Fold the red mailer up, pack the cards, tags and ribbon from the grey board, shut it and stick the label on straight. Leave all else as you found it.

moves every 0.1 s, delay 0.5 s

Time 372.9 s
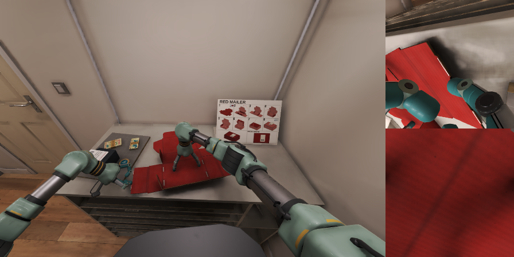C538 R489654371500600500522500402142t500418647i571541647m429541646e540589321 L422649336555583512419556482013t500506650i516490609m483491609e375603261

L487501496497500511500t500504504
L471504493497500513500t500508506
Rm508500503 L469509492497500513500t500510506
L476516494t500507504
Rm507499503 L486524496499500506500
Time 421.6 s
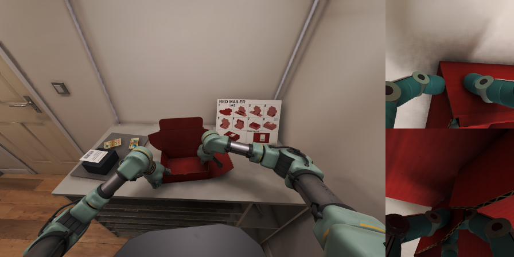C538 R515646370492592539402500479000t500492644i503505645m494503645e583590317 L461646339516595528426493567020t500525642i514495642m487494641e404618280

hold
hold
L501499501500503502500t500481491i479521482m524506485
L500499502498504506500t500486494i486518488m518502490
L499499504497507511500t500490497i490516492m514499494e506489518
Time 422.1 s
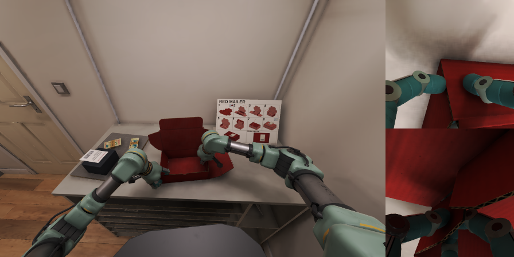C538 R515646370492592539402500479000t500492644i503505645m494503645e583590317 L461646339525592529424500565019t500524642i515496641m488494641e403621276

L498499505496510514500t500493498i493514494m511497496e508485523
L497499505495513517500t500494499i495512495m509496497e509482527
L496500506494514519500t500496498i497512495m508495497e510479530
L496500506494513519500t500498499i498510496m507495498
L496501506495512517500t500502500i499506497m506494499
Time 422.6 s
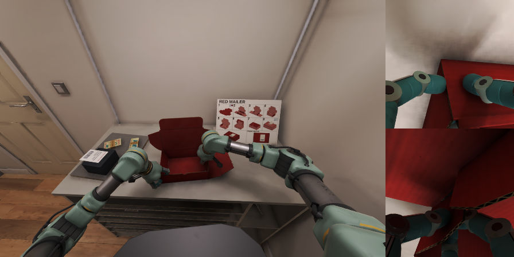C538 R515646370492592539402500479000t500492644i503505645m494503645e583590317 L461646340523593528425499566019t500524642i514495642m488493641e403620277

L497504507495511512500t500503501i495506496m506495499
L498507508495510507500t500502501i496496500m506500498
L498508508496508504500t500494499i492498500m510506497
L498508509498506502500i492497500m509508497
L498507507499504502500i489498497m508512497
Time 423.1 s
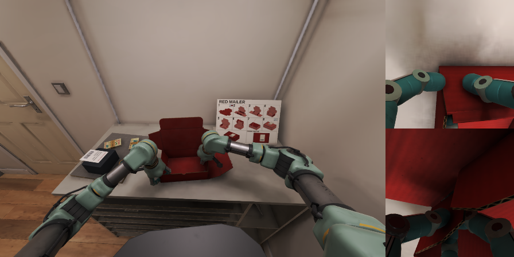C538 R515646370492592539402500479000t500492644i503505645m494503645e583590317 L459646341505598518437489577023t500523642i517499643m485490643e405613288

Lt500498500i491498497m506512497
Lt500502501i496496499m502510499
R501517497 Lt500505502i499495501m500509500
Lt500506503i501494502m498507501
Lt500506503i501494503m498506501
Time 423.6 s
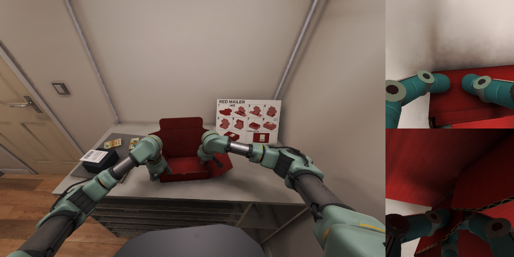C538 R515646371492592539402500479000t500492644i503505645m494503645e583590317 L459646344500599513446489584021t500522643i513499642m487484643e408609294

hold
Li500496501m500503500
Lt500502500
L500502501t500502500i502495501m499501500
L499502502501499500500t500503501i507492502m494499501
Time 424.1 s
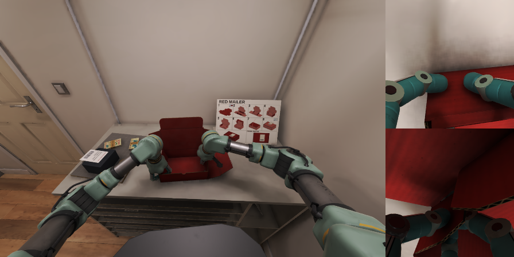C538 R515646371492592539402500479000t500492644i503506644m494503645e582590317 L458647345499599512448489585026t500526645i515496643m483486645e409609294

L499501504503497500500t500503501i511490502m491497501
L499501505504496500500i510491501m492497501
L499500506505495499500m494497500
L499500507506494499500i503498500m496498500
L499500508506494499500
L499499507506495500500
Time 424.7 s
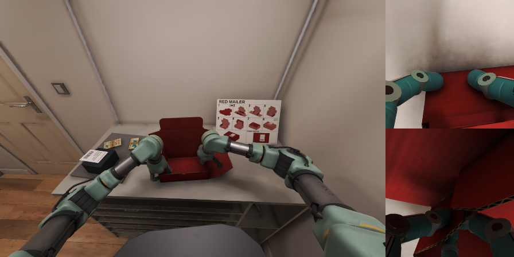C538 R515646370492592539402500479000t500492644i503506645m494503645e583590317 L458648345499599513448489585033t500530646i518492645m480487646e409609293

L499499505
L499499503502498500500m501501501
Le503504498
L500500501m502502500
Lm503502500
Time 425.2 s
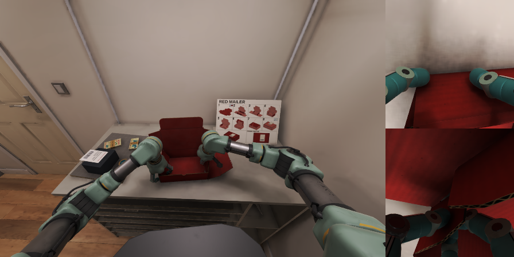C538 R515646370492592539402500479000t500492644i503506645m494503645e583590317 L458648348499598519442484580050t500532647i528484646m470482646e410611291

Lm503503499
hold
Lm503503499
Lt500496500i497502500m502501500
Lt500494500i496502500m501501500
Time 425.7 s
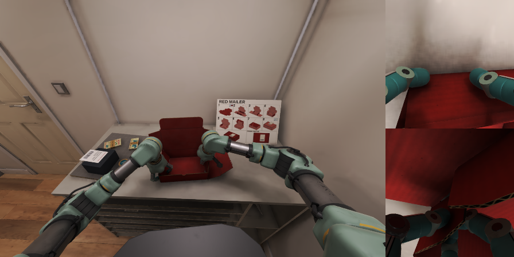C538 R515646370492592539402500479000t500492644i503506645m494503645e583590317 L458648349498597523440481578050t500532647i528484646m470482647e410613291

L499499499501501500500i496502500
L499499499501502500500t500495500i496502500
L499499498501502501500t500495500i496503500
L499499498501502501500t500495500i496503500
L499499498501502501500t500495500i496503500
L499499498501502501500t500495500i496502500m502500499
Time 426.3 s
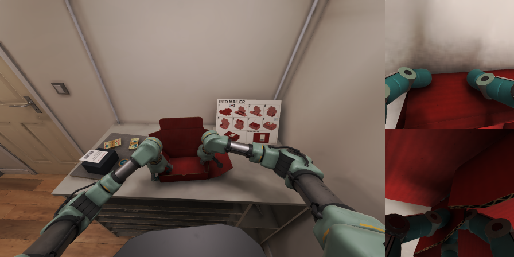C538 R515646370492592539402500479000t500492644i503506645m494503645e583590317 L458648349498597523440481578045t500528647i525485647m471483647e410613291

L500499499501502501500t500495500i496502500
L500499499501502501500t500495500i496502500
L500499498501502500500t500499500i496502500m502500500
Li496502500
L500499499501501500500i495503500
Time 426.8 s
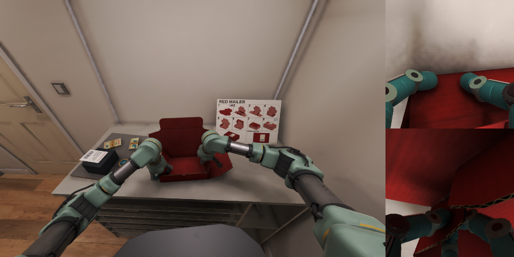C538 R515646370492592539402500479000t500492644i503506645m494503645e583590317 L457648348498597524442479579036t500521647i520489647m469484647e410613290

Li495503500
Lt500493497i494503496m509504497
Lt500488494i488507492m516508494
Lt500486493i485508490m520510493
Lt500491496i490504494m514507495
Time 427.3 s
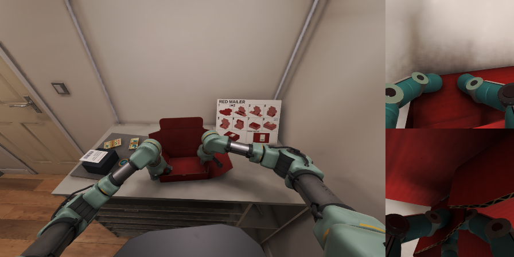C538 R515646370492592539402500479000t500492644i503506645m494503645e583590317 L457647348498597526444478580032t500518647i515491647m468483647e409614289

Li492502496m514507495
Lt500493497
Lt500486492i484506490m523513489
L501499500500500499500t500476484i474512478m535520478
L501499500500500498500t500472480i470515471m540523472
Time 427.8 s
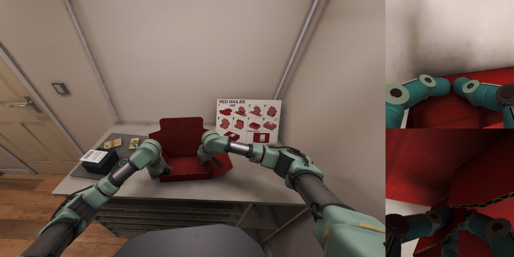C538 R515646370492592539402500479000t500492644i503506644m494503645e583590317 L457647348498596526444477580019t500512644i508498643m472485646e409614289

L501499501501500497500t500473481i470514472m539523472
L501499500501500496500i471514473
L501499500501500494500
L501498500500500492500
L501497500500501492500
L501497500501501493500i470514473
